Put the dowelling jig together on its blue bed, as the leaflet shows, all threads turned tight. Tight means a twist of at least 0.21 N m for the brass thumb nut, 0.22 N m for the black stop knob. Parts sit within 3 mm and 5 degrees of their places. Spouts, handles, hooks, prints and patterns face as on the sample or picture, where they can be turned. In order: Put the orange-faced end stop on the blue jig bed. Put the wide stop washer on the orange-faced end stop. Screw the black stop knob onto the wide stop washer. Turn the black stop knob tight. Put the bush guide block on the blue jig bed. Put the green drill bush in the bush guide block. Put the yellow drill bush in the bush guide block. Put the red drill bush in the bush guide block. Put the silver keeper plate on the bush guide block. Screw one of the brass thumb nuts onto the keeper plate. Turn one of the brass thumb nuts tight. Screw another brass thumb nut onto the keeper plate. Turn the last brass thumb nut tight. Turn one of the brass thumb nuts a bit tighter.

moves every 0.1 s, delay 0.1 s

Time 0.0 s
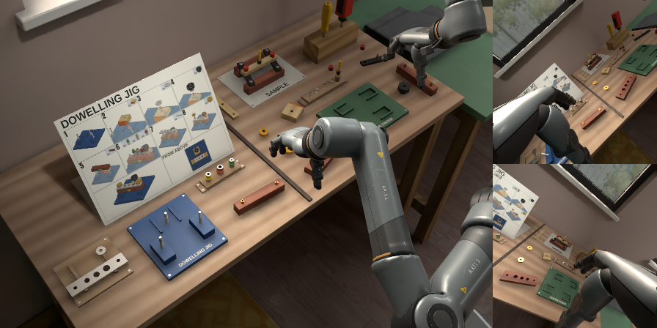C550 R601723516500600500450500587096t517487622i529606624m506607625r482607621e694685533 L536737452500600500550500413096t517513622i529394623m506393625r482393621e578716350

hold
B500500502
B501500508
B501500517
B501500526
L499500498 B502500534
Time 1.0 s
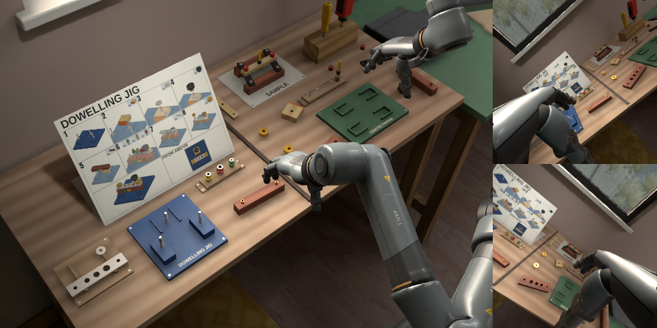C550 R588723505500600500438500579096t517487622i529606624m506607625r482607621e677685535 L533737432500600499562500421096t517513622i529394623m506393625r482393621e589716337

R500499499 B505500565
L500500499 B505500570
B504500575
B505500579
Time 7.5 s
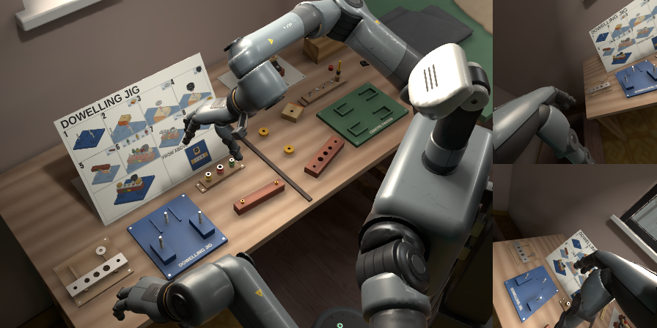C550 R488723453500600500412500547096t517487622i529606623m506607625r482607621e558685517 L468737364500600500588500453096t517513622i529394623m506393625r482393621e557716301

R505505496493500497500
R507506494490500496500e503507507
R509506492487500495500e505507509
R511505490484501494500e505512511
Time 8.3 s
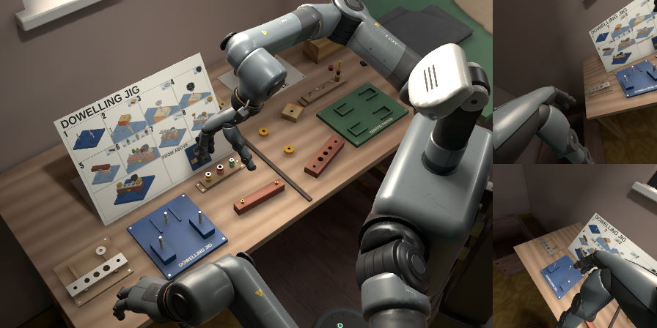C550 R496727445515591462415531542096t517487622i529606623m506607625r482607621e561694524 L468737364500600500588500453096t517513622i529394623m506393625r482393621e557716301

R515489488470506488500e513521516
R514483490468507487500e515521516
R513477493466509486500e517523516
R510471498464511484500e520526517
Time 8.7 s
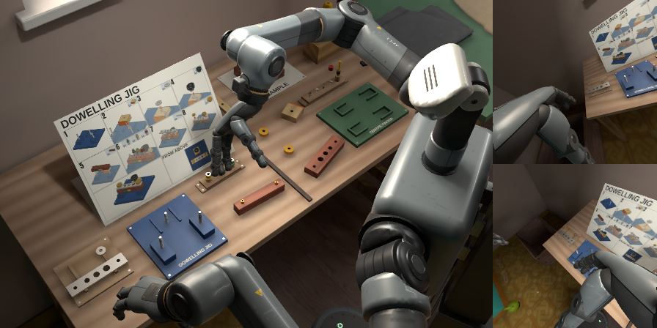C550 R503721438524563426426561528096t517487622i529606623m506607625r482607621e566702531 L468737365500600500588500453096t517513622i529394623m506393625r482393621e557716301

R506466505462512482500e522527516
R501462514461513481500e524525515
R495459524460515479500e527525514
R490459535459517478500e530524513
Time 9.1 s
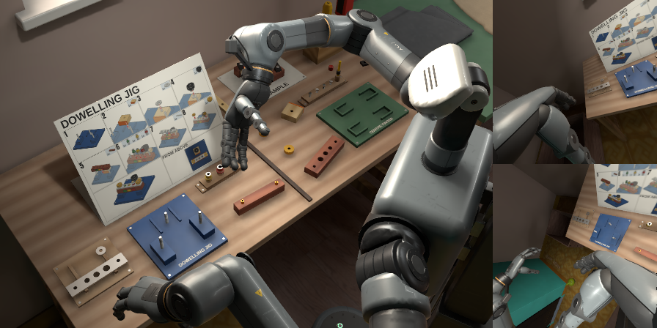C550 R506705439517507402449586498096t517487622i529606623m506607625r482607621e576713538 L468737365500600500588500453096t517513622i529394623m506393625r482393621e557716301

R485462546459518476500e533523512
R481467558458518474500e534521510
R477476568457519472500e536521508
R475487578457520471500e536518506
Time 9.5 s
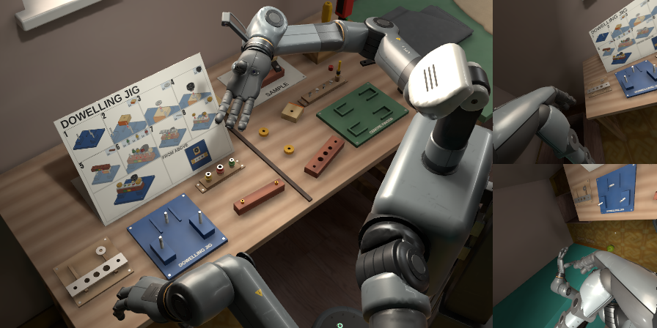C550 R498686458482449416474585454096t517487622i529606623m506607625r482607621e589722543 L468737365500600500588500453096t517513622i529394623m506393625r482393621e557716301

R476499585457520470500e539514505
R479512589457519469500e539511503
R482524588458518469500e536510501
R487535585458518470500e534509499
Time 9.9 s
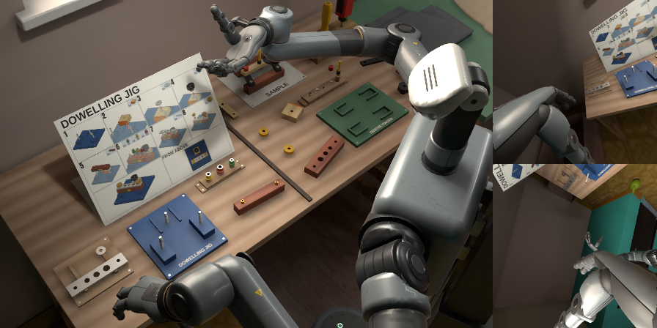C550 R486684496435431469487550415096t517487622i529606623m506607625r482607621e606728546 L468737365500600500588500453096t517513622i529394623m506393625r482393621e557716301

R493544579459517471500e531506498
R499550569460515472500e529505497
R503551557461513473500e525506496
R503547543463512475500e518507496
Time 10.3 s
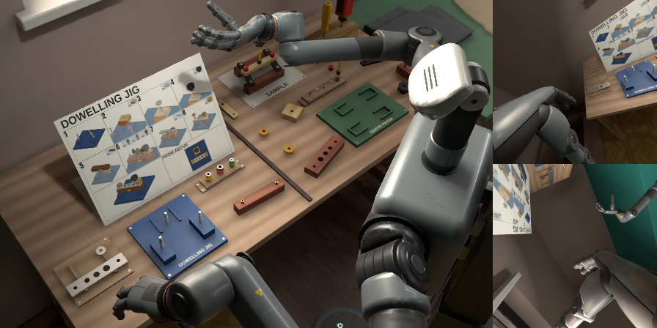C550 R482703532409465523476501403096t517487622i529606623m506607625r482607621e620730545 L468737365500600500588500453096t517513622i529394623m506393625r482393621e557716301

R501540530465510476500
R497531517467506477500e497514497
R494519506471504478500e488514498
R496512498475501478500e484512499
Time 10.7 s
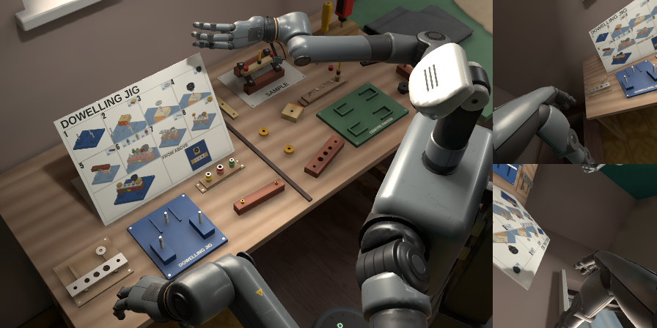C550 R482723547410517541456465418096t517487622i529606623m506607625r482607621e623733544 L468737365500600500588500453096t517513622i529394623m506393625r482393621e557716301

R502510499478500478500e486507500
R512511504481499478500e493502500
R524513512484500477500e501496501
R535516519487502476500e508490502
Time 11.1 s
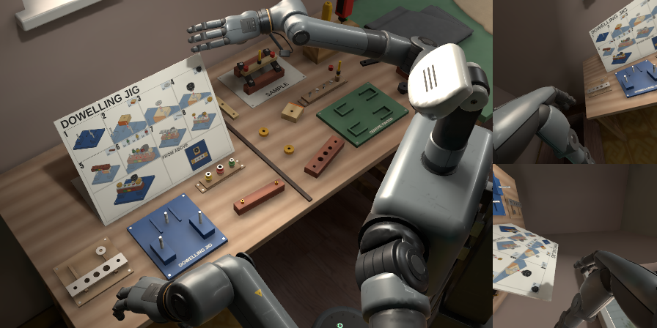C550 R483729547423557529442456432096t517487622i529606623m506607625r482607621e618736544 L467737364500600500588500453096t517513622i529394623m506393625r482393621e557716301

R542514523489503475500e514486502
R546510523490504476500e517485501
R548507520491504478500e516483501
R547503515492503480500e516484500
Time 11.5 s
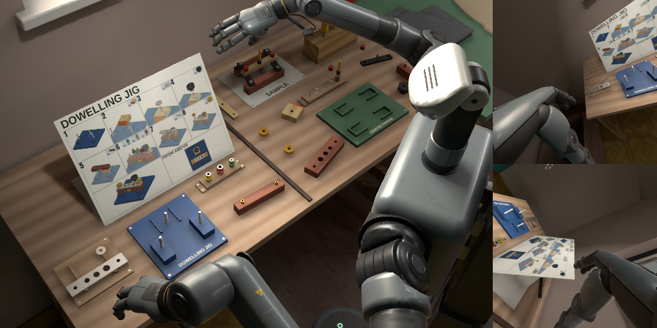C550 R502736556450584519425468442096t517487622i529606623m506607625r482607621e624731544 L468737365500600500588500453096t517513622i529394623m506393625r482393621e557716301

R545498511492502481500e513484500
R542496507493501483500e510485500
R538495505494500485500
R533494503495500486500
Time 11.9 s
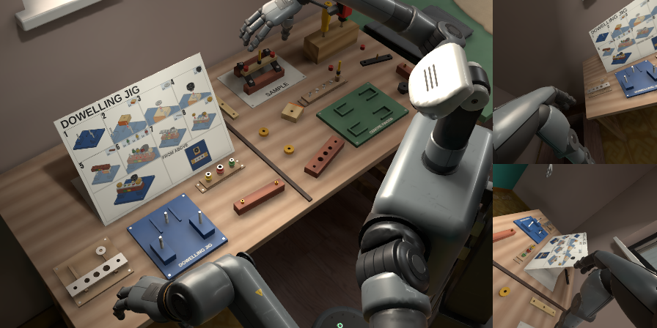C550 R522736560475596509417484447096t517487622i529606623m506607625r482607621e630725544 L468737365500600500588500453096t517513622i529394623m506393625r482393621e557716301

R529493501496500488500
R525493500497500490500
R521493500497499492500
R516494499498499494500
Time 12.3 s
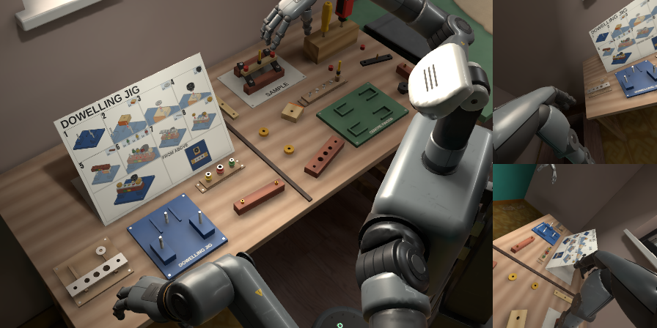C550 R536733560492600503415495448096t517487622i529606623m506607625r482607621e634720543 L468737365500600500588500453096t517513622i529394623m506393625r482393621e557716301

R511496499498500495500
R507498500
hold
R501500500500500499500
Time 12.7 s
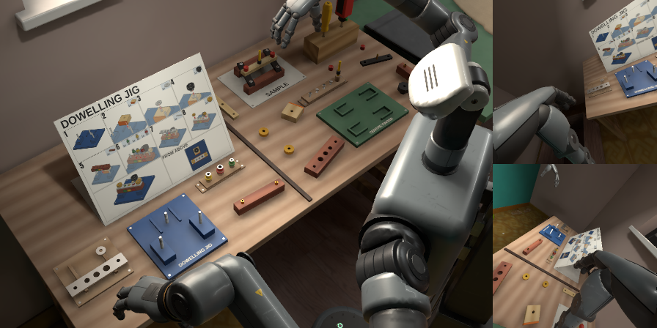C550 R541731560499600500415499447096t517487622i529606623m506607625r482607621e635718543 L468737365500600500588500453096t517513622i529394623m506393625r482393621e557716301

hold
hold
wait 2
Rr501490501
Rr504458495
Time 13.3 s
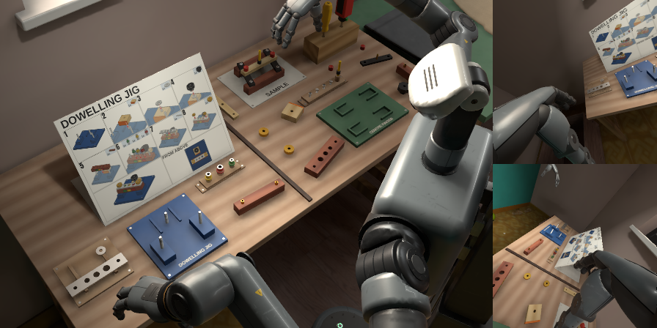C550 R542731560500600500415500447096t517487622i529606623m506607625r482607621e635717543 L468737365500600500588500453096t517513622i529394623m506393625r482393621e557716301

Rr505437468
Rr503450449
Rr501478455
hold
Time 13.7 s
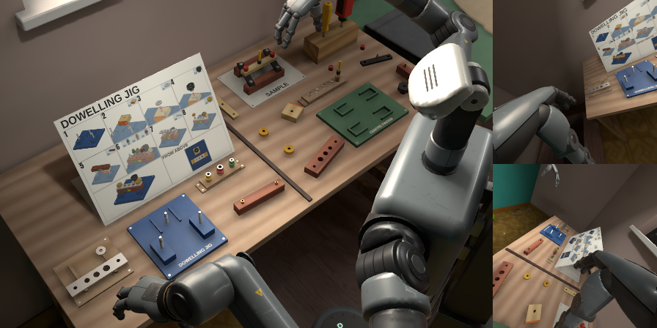C550 R542731560500600500415500447096t517487622i529606623m506607625r487543591e635717543 L468737365500600500588500453096t517513622i529394623m506393625r482393621e557716301

Rr500500492
hold
R500503500500499500500t500506502i499494501m500494500
R500508500500497500500t500511502i499489501m500488500
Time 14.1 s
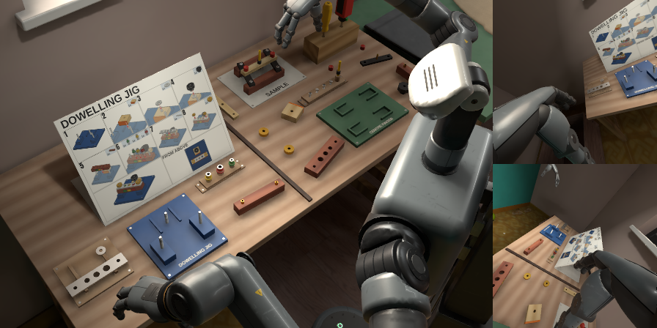C550 R542731560500600500415500447096t517487622i529606623m506607625r487540567e635717543 L468737365500600500588500453096t517513622i529394623m506393625r482393621e557716301

R500519500500495500500t500512501i499489501m500488500
R500530500500492500500t500511500m500489500
R500542500500489500500t500510501i500495501m500496500r500500499
R500551501500487500500t499500500i500498500r500501500
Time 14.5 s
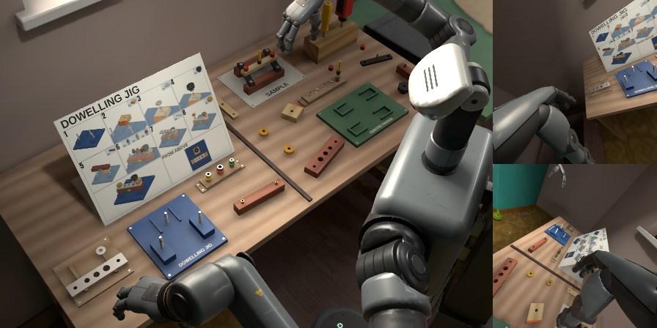C550 R542739560500600500419500441077t517500624i528594625m506593625r487540567e634721543 L468737364500600500588500453096t517513622i529394623m506393625r482393621e557716301

R499556500500486500500t500501500i500497500m500498500r500500501
R499557500501485501500i500498499r500500501
R499557500501485501500t501512500i500496500m500493499r500500499e491520498
R500556500500485500500t501527498i499489500m500486498r500500497
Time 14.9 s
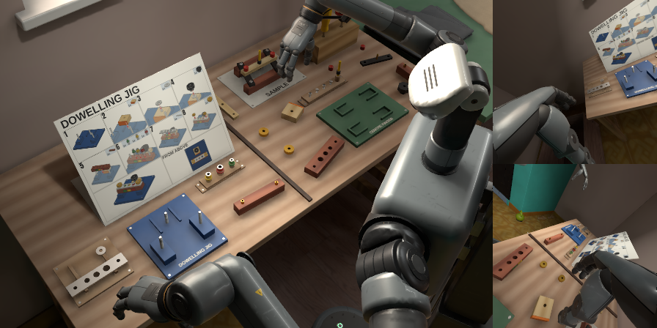C550 R542763560500600500434500425070t517504624i527590625m506590625r487540567e632732542 L468737365500600500588500453096t517513622i529394623m506393625r482393621e557716301

R500551500500486500500t500497499i500501500m500501500r500499500
R500544499501489500500r500500501
R499532499501493500500
R500520500
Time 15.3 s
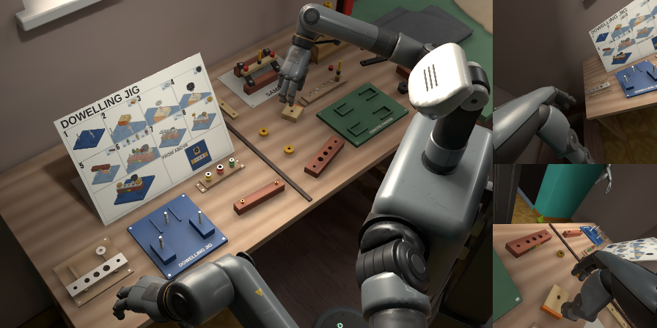C550 R542785560500600500450500413061t517510624i527588625m506587624r487540566e627740541 L468737365500600500588500453096t517513622i529394623m506393625r482393621e557716301

R500510500t500498500
R500504500500500500500
R500500500
hold
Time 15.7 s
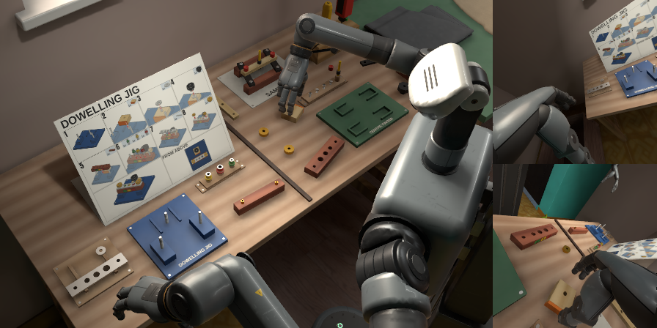C550 R542791560500600500453500412070t517503623i527590625m506589624r487540567e626743540 L468737365500600500588500453096t517513622i529394623m506393625r482393621e557716301

hold
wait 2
R500505501
R500511501
R500516501
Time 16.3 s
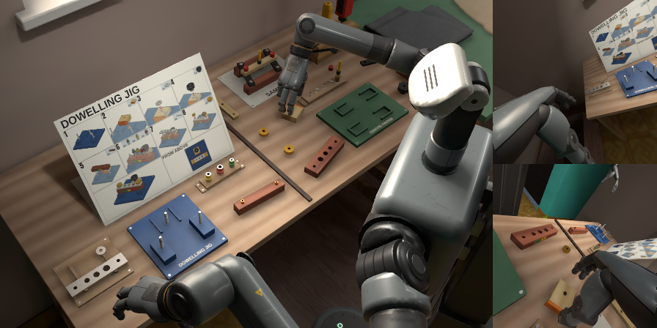C550 R542792560500600500453500412070t517503623i527590625m506589624r487540567e626743540 L468737365500600500588500453096t517513622i529394623m506393625r482393621e557716301

R501518501t500503500i500498500m500498500
R501516500t500505500i500499500
R500512500t500510500i500496500m500495500r500500498
R500507500t500505500i500496500r500499500
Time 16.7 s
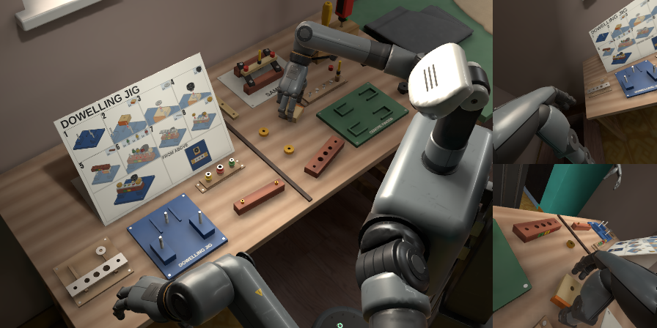C550 R542799561500600500453500412066t517506623i527589625m506588624r487540567e625746539 L468737365500600500588500453096t517513622i529394623m506393625r482393621e557716301

R500503500t500505500i500495500m500495500r500500501
Rt500504500i500495500m500495500r500500501
Rt500504500i500495500m500495500
Rt500499500i500495500m500500501
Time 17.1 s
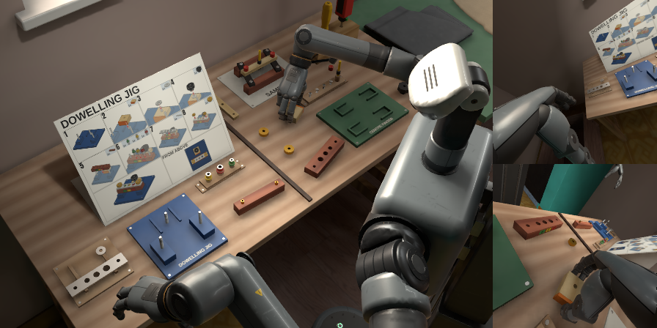C550 R542801561500600500453500412054t517513623i527583625m506583624r487540567e625746539 L468737365500600500588500453096t517513622i529394623m506393625r482393621e557716301

Rt500503500i500499500m500499500
Rt500512499i500496500m500495499r500500498
Rt501520498i500493499m500491498r500500497
Rt501520497i499491499m500491498r500500497
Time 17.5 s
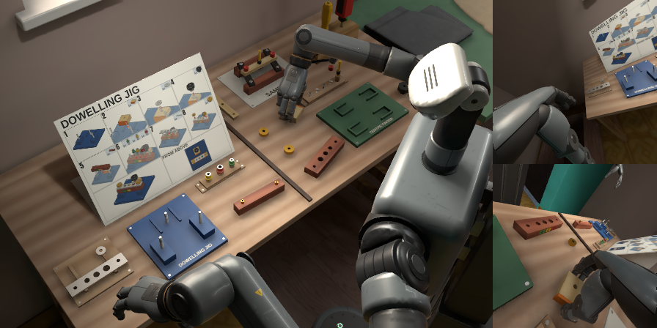C550 R542801561500600500453500412052t517513623i527581625m506581625r487540566e625746539 L468737365500600500588500453096t517513622i529394623m506393625r482393621e557716301

Rt502520497i499489499m500489498r500500497
R500499500r500500497
R500493500r500500497
R499485498500501500500r500500497
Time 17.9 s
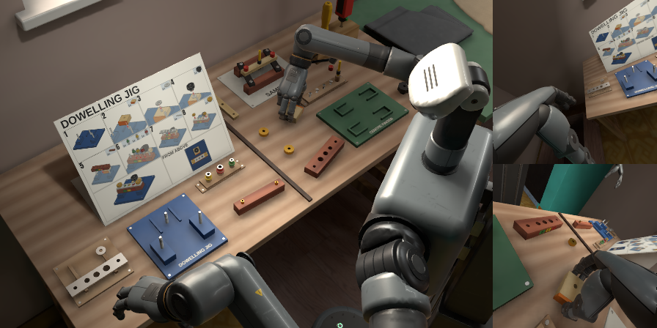C550 R542801561500600500453500412050t516515624i527581625m506581625r487540562e625746539 L468737365500600500588500453096t517513622i529394623m506393625r482393621e557716301

R496475492500503500500
R493468485500507500500r500501497
R487474471500513500500e515492500
R481484458500519500500e517495498
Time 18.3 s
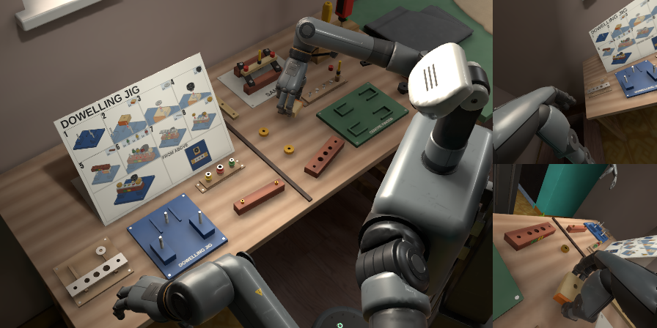C550 R540791557500600500448500415050t517515624i527581625m506581625r487541559e627744540 L468737365500600500588500453096t517513622i529394623m506393625r482393621e557716301

R477492449500523500500r500501499
R474496445499525500500
R472498443499526500500
R472499443500526500500
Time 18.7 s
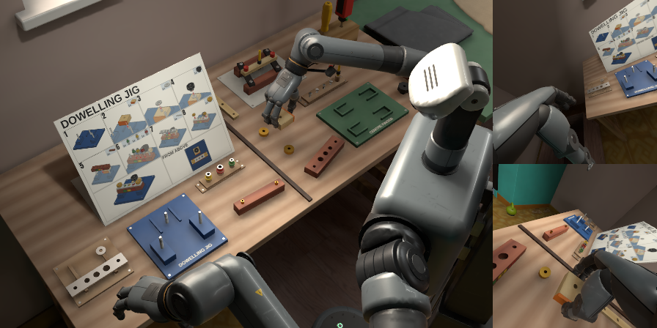C550 R531787536501600501423501436050t517515624i527581625m506581625r487542557e633743538 L468737365500600500588500453096t517513622i529394623m506393625r482393621e557716301

R470499443500526501500e484520495
R467498444500526501500e472530492
R463497446500527501500e458535488
R460497448500527501500e447536482
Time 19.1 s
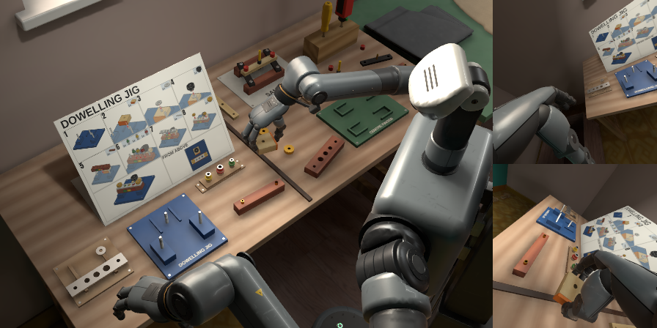C550 R518786512501600500405501470050t517515624i527581625m506581625r487542557e626751537 L468737365500600499588500453096t517513622i529394623m506393625r482393621e557716301

R458498451500527501500
R456498453500527501500
R454497455501527500500
R451497457501527500500
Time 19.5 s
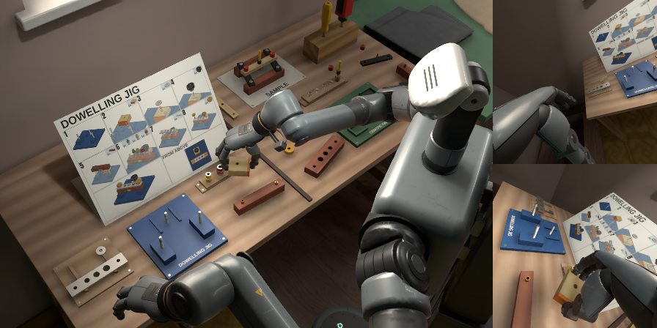C550 R500785491500600499401500510050t517515624i527581625m506581625r487542557e601764527 L468737365500600499588500453096t517513622i529394623m506393625r482393621e557716301

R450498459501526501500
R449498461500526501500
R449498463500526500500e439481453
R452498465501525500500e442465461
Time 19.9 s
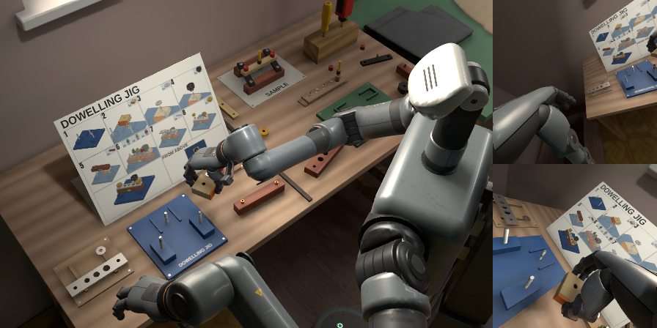C550 R478784473500600500413500549050t517515624i527581625m506581625r487542557e571765508 L467737365500600499588500453096t517513622i529394623m506393625r482393621e557716301

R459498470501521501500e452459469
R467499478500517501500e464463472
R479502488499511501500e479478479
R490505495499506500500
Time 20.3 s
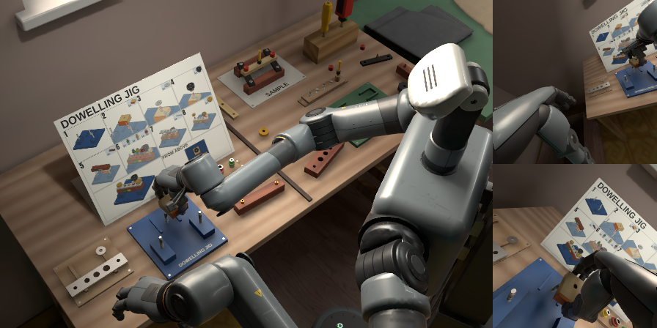C550 R460783460500600501433500574050t517515624i527581625m506581625r487542557e550750492 L467737364500600500588500453096t517513622i529394623m506393625r482393621e557716301

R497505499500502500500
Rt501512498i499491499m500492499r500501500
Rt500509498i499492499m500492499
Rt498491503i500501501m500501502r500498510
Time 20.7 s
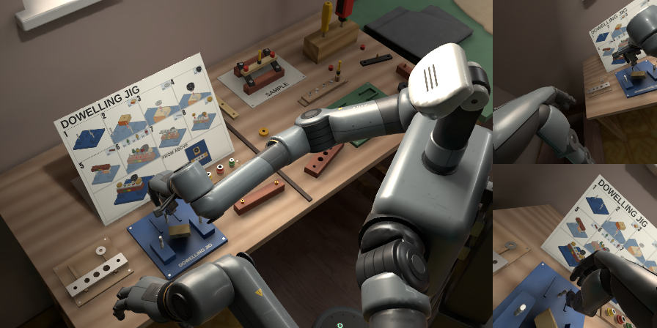C550 R457785458500600501436500577018t519535621i526569624m506569623r487542557e548748489 L468737365500600500588500453096t517513622i529394623m506393625r482393621e557716301

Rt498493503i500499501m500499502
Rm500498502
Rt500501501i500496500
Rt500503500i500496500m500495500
